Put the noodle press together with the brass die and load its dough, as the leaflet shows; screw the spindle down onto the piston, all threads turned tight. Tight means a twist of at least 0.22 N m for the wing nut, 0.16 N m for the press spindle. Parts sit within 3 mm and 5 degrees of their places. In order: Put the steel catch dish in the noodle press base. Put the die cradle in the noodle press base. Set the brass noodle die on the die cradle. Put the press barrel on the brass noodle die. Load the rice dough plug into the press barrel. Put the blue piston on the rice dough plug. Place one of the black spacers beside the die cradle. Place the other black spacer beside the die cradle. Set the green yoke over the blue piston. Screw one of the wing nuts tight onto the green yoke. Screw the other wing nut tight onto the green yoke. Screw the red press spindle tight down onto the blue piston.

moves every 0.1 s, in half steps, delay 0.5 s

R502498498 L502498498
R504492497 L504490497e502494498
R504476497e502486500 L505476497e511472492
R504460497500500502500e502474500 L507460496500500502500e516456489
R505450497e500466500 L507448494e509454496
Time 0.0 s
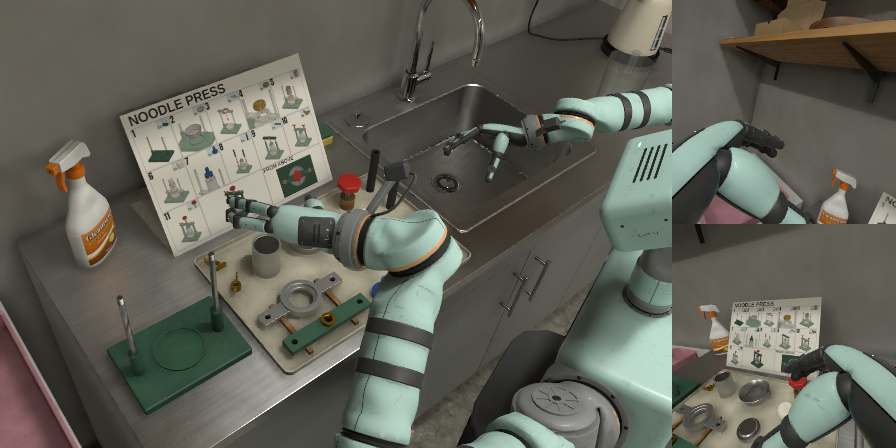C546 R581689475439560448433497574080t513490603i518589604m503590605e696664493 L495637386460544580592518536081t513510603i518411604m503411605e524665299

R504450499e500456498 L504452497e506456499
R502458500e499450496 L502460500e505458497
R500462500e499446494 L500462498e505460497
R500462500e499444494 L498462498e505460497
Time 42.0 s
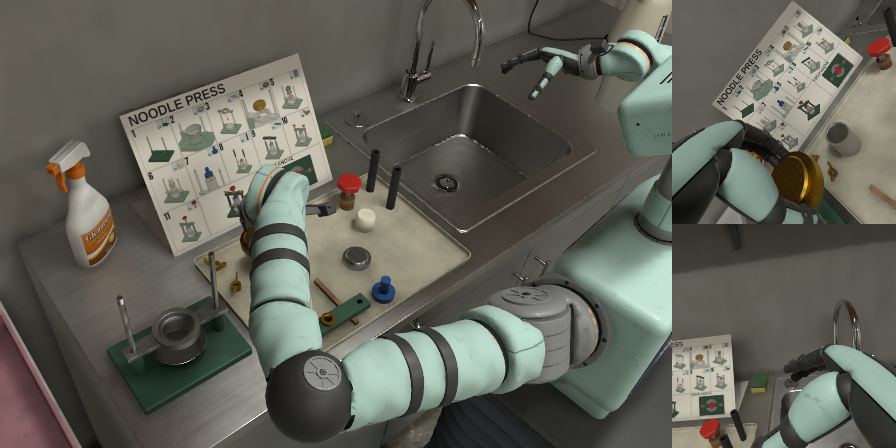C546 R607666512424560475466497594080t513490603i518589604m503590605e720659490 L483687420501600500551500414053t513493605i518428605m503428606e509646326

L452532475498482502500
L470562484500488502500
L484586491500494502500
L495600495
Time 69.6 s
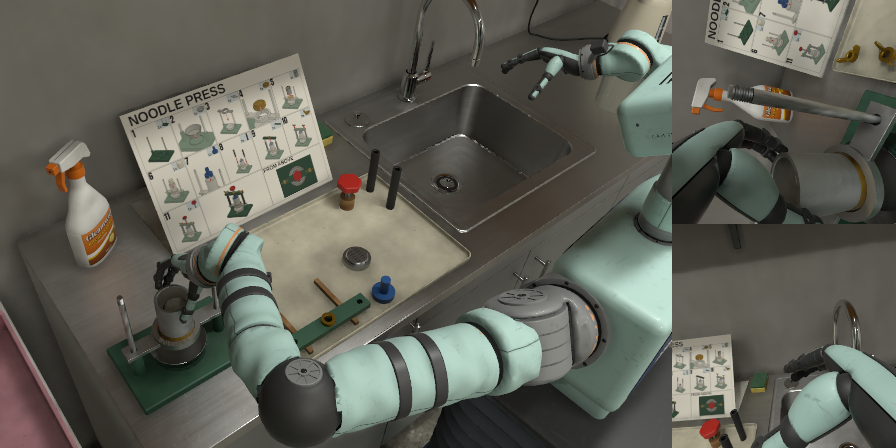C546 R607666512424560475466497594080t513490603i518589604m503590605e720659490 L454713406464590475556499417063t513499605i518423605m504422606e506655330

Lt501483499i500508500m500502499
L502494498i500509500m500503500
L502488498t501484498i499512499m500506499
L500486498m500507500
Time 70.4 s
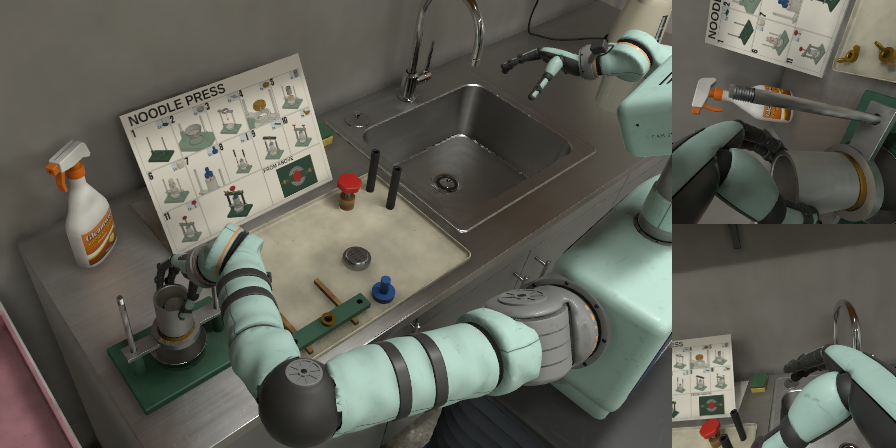C546 R607666512424560475466497594080t513490603i518589604m503590605e720659490 L454712406464590475556499417052t513492605i518428606m504428605e506655330

L506496501
L508500500
L504506499
L502506500
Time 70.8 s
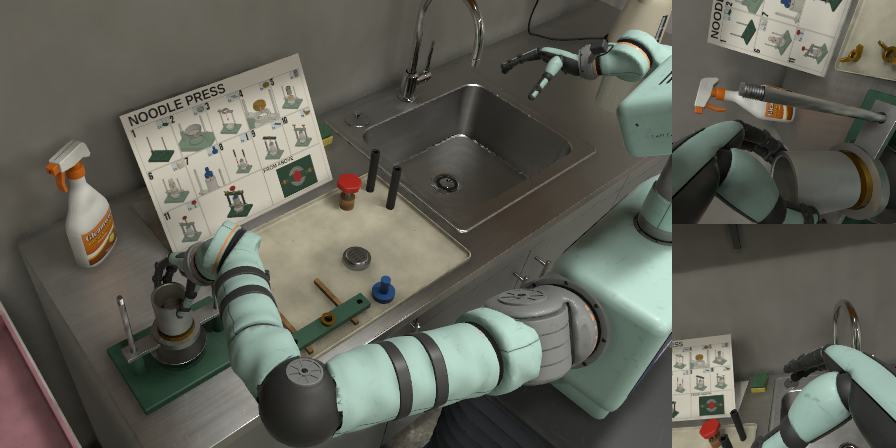C546 R607666512424560475466497594080t513490603i518589604m503590605e720659490 L453711406464590475556499417052t513493605i518429605m504429605e506654330

hold
hold
hold
hold
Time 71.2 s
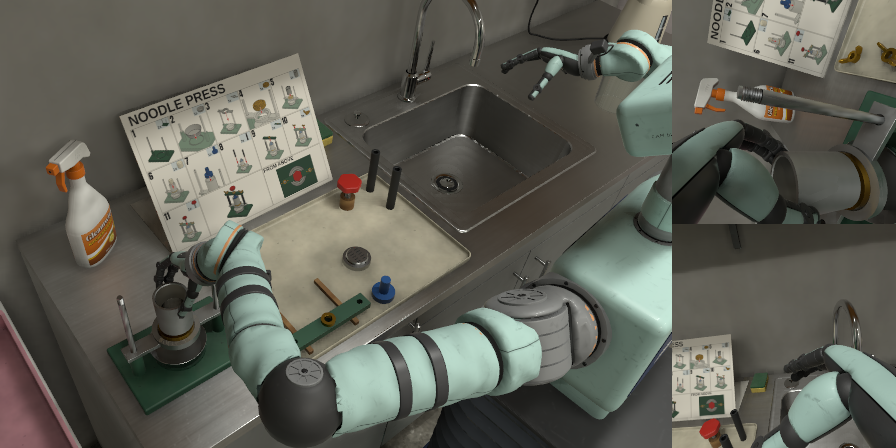C546 R607666512424560475466497594080t513490603i518589604m503590605e720659490 L454712406464590475556500417052t513493605i518429605m504429605e506654330

Lt500487499i500509499m500504499
Lt500496500i500503500m500501500
Lt500501500i500499500m500499500
L502492498t500501500i500498500m500499500
L502474498t500502500i500498500m500498500
L502452500t500502500i500498500m500497500
L502426500t500506500i500494500m500494500
L504404497i500494500m500494500
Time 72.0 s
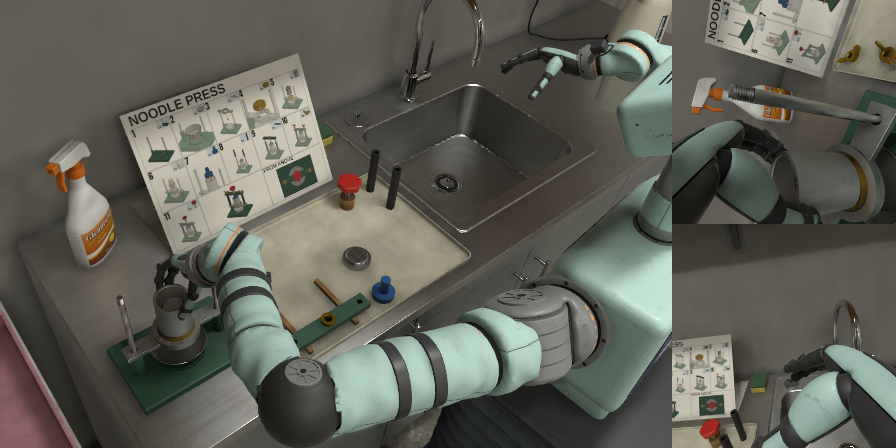C546 R607666512424560475466497594080t513490603i518589604m503590605e720659490 L454713406464590475556500417054t513495605i518429605m504428605e506655330

L506394499
L511396502500502500500t499500500i500499500m500499500
L522416508500506500500
L535438513500508500500i500502500m500502500
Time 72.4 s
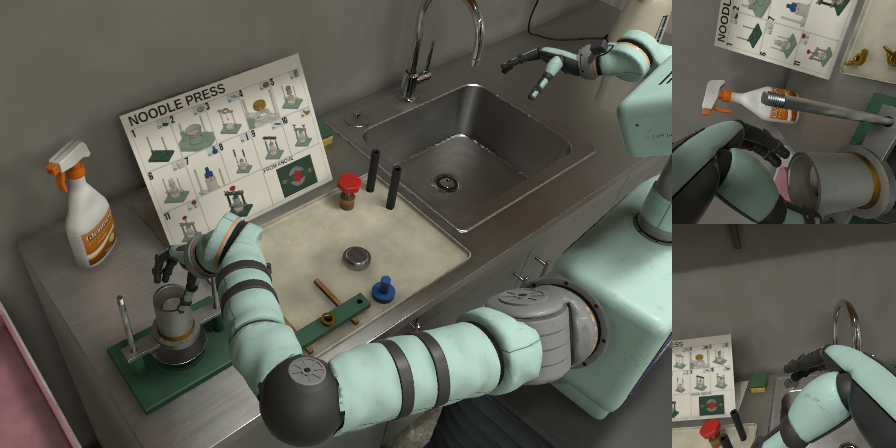C546 R607666512424560475466497594080t513490603i518589604m503590605e720659490 L454706406464590475556500417058t513496605i518426605m504426605e506653329

L553468520500510498500t500498500m500501500
L568498525500514498500t500493501i500505501m500503500
L577524529500518498500t500497500i500502500
L584544532502520498500t500498500i500502500m500501500
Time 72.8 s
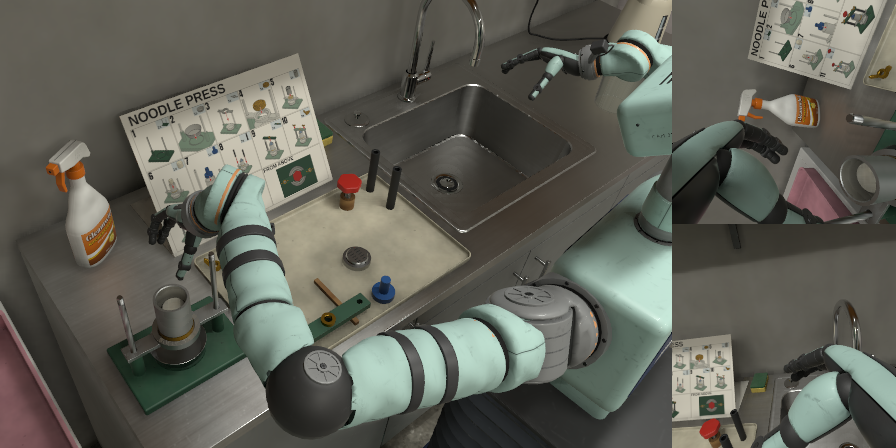C546 R607666512424560475466497594080t513490603i518589604m503590605e720659490 L455684407463590476555500416067t513501605i518421605m504421605e508646328

L586552531502520498500t500503499i500499499m500502499e495508507
L584554532500520498500t500498500i500502500m500503500e492506510
L584554532502520498500m500503500e488518519
L586552531502518498500t500499500m500501500e483528528
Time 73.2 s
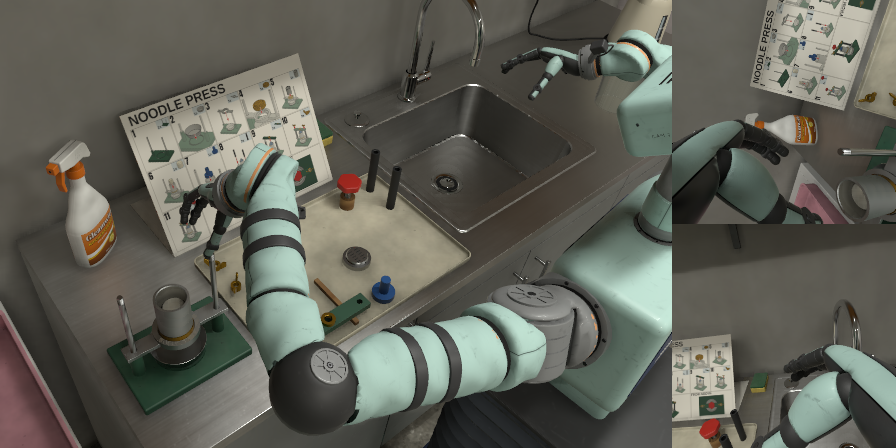C546 R607666512424560475466497594080t513490603i518589604m503590605e720659490 L468679412461590479546499411061t513497605i518424606m504423605e509644328

L584552530500518498500t500494500i500505500m500502500e480532533
L584554530502520498500t500498500i500504500m500504500e482536541
L584552532502520500500t500497500e481538545
L584552532502520500500t500498500i500502500m500504500
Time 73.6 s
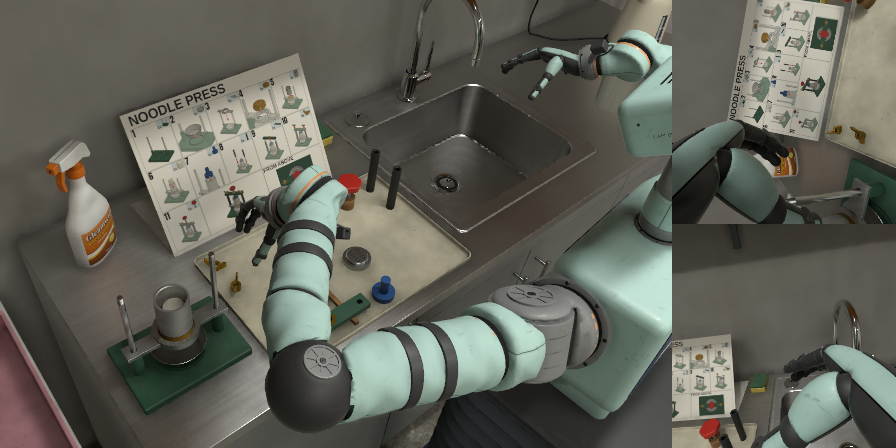C546 R607666512424560475466497594080t513490603i518589604m503590605e720659490 L487691420459590485532499405059t513497605i518426605m504426605e508646330

L584552532502520498500i500502500
L584552530502520498500t500497500i500503500m500503500
L584552530502520500500t500497500
L584552530502520500500t500497500i500503500m500503500
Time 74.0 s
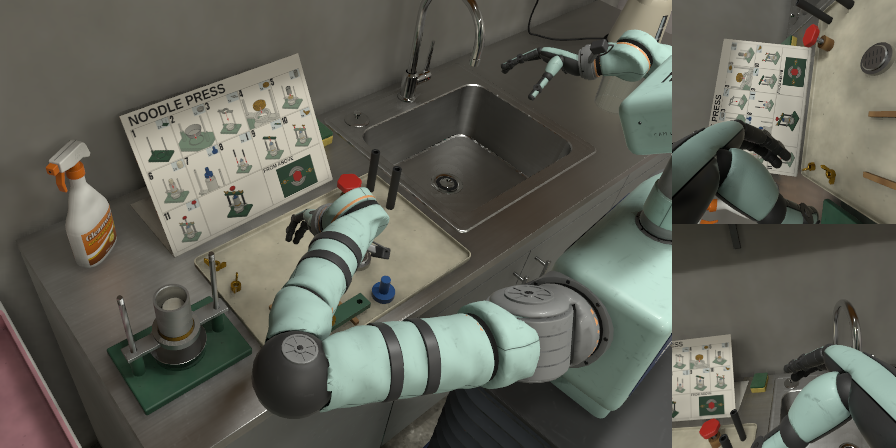C546 R607666512424560475466497594080t513490603i518589604m503590605e720658490 L506704427458591492518500402051t513493605i518430606m504429605e504653337

L581550528500518498500t500497500
L575546527500516498500t500499500m500501500
L559536520500514498500t500493499i500505499m500503499
L542524514500510498500t500499500i500501500m500501500
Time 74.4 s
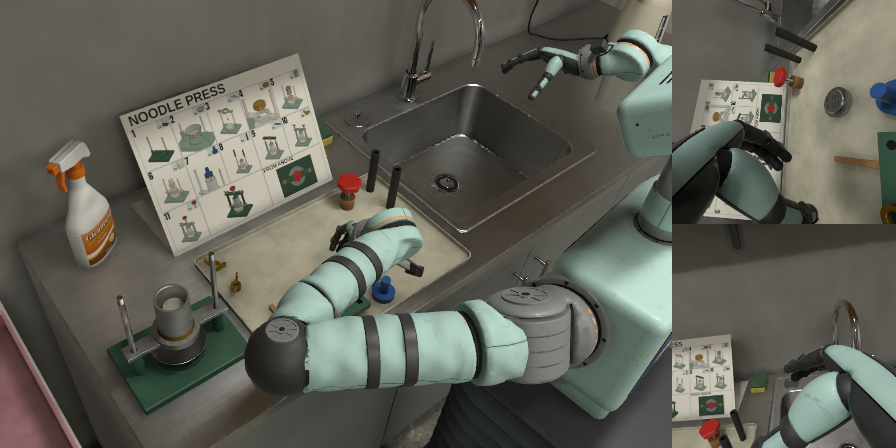C546 R607666512424560475466497594080t513490603i518589604m503590605e720659490 L524716434458591499503500400045t513491605i518433606m504432605e500664350

L528516508500508498500t500493499i500505499m500503500
L517510505t500501500i500499500m500500501
L508502500
Lt500502500m500499500
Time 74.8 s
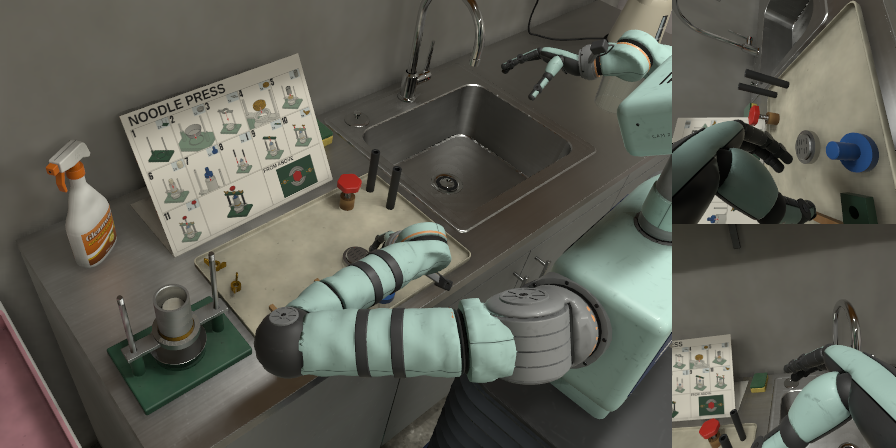C546 R607666512424560475466497594080t513490603i518589604m503590605e720659490 L542728441459591504490500401041t513488605i518435606m504435605e502679365

hold
hold
L500512498t500497500i500501500m500501500
L500526498t500493499i500504499m500503499
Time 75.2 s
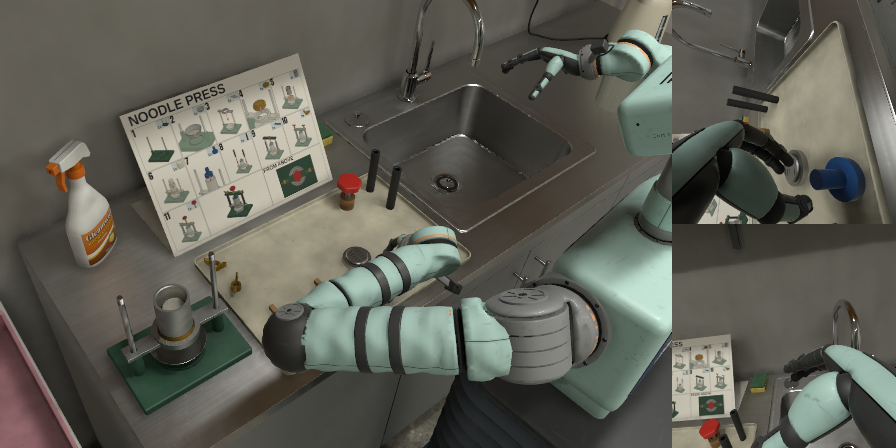C546 R607666512424560475466497594080t513490603i518589604m503590605e720659490 L547731444460592506485500401034t513484604i518438605m504437605e504685370

L499528496t500499500i500500501m500501500
L499526496t500496500i500503500m500502500
L502520498t500501501i500500501
L502514498t500498500i500502500m500501500
Lt500501500m500501500
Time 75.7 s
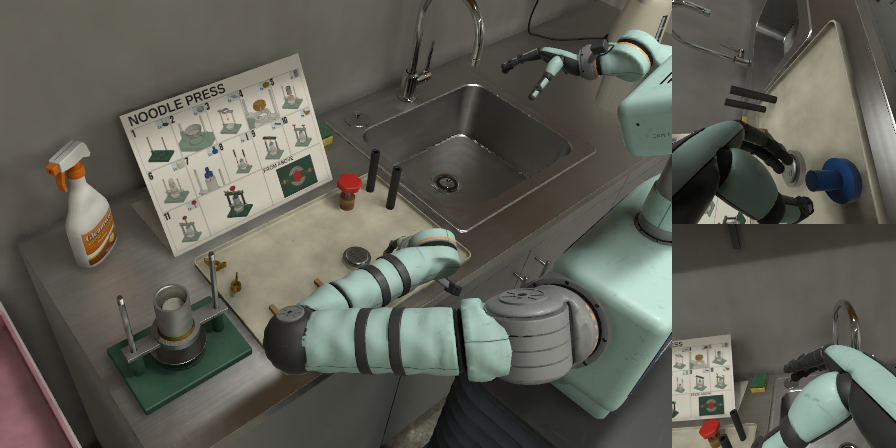C546 R607666512424560475466497594080t513490603i518589604m503590605e720659490 L547734444460592506485500401035t513484604i518437605m504436605e504686370

Lt500501500
hold
Lt500496500i500506500m500505500
Lt500495500
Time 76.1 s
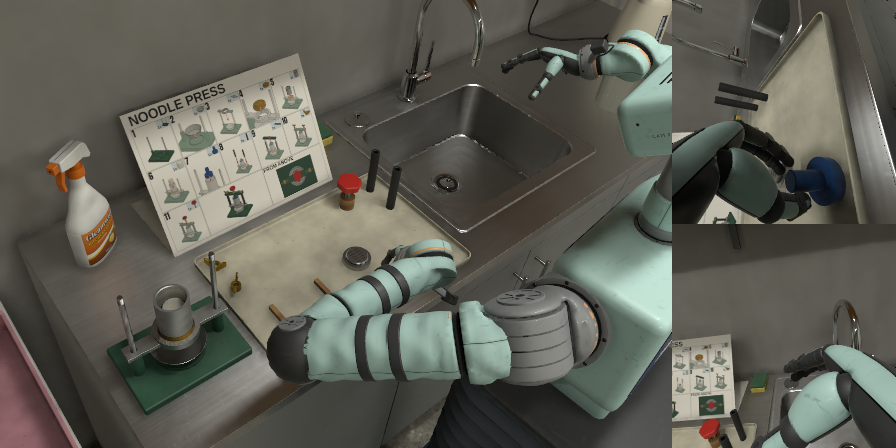C546 R607666512424560475466497594080t513490603i518589604m503590605e720659490 L547739443460592506485500401030t513481605i518439605m504439605e505690369

Li500506500m500505500
Lt500496500i500504500m500505500
Lt500496500m500504500
Lt500498499i500503499m500500499
Lt500494498i500505498m500500499
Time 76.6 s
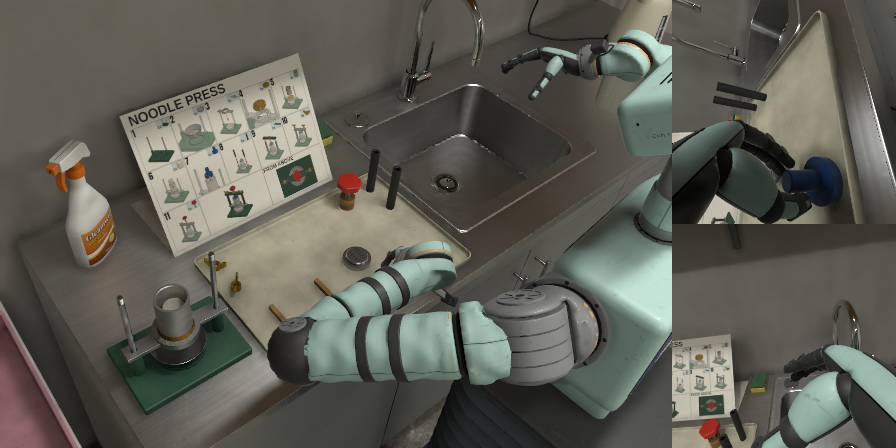C546 R607666512424560475466497594080t513490603i518589604m503590605e720659490 L547740444460592506485500401026t513480604i518442606m504441605e505691369

Lt501494498i500506498
Lt501493498m500501500
hold
Li499506499m500501500
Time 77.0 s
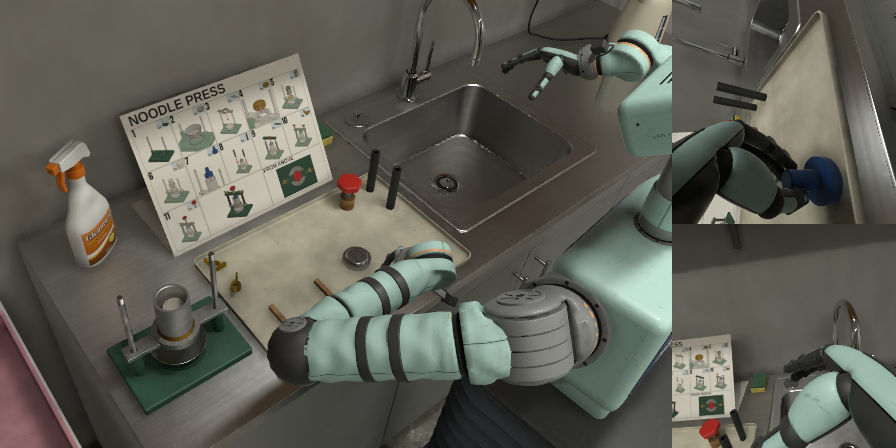C546 R607666512424560475466497594080t513490603i518589604m503590605e720659490 L547740444460592506485500401017t513476605i518447606m504447605e505691369

hold
Lt501494499i499507498m500501500
L499486496t501493499
L497466496i500507498m500501500e491472506
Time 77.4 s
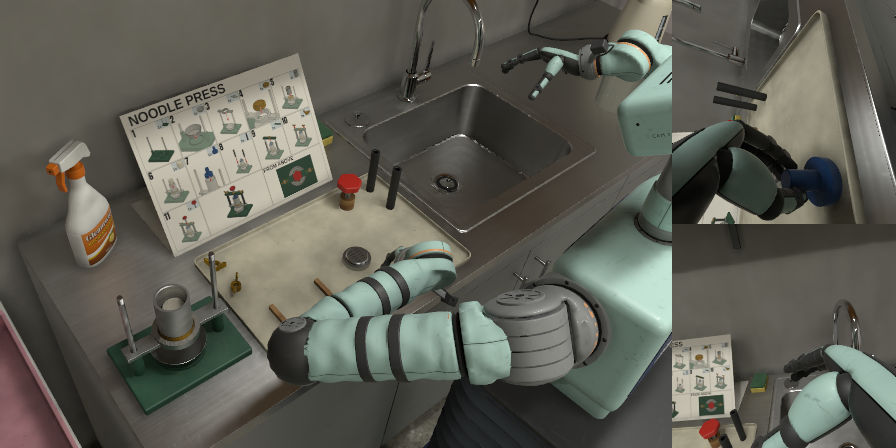C546 R607666512424560475466497594080t513490603i518589604m503590605e720659490 L547740444460592506485500401016t513475604i518447605m504447604e505691369

L489446494500498500500t501491498i500507498m500501500
L472432485500494500500i500508498m500502500
L452426477500490500500t501490497
L433430471500484500500t502489497i499509497
